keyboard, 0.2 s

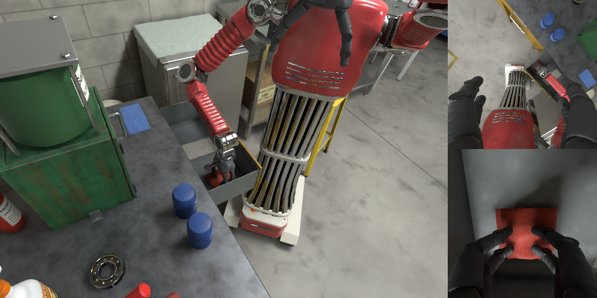R 58 944 668, 0 100 0, -56 0 83, 30, tips 18 -23 147, 18 23 147, -18 23 147, -18 -23 147. L 199 264 528, 0 100 0, -96 0 27, 126, tips 18 74 147, 18 -74 147, -18 -74 147, -18 74 147. Camera 1654, 5 75 66, 100 -7 0

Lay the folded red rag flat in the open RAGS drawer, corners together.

R> d2 r10 s3
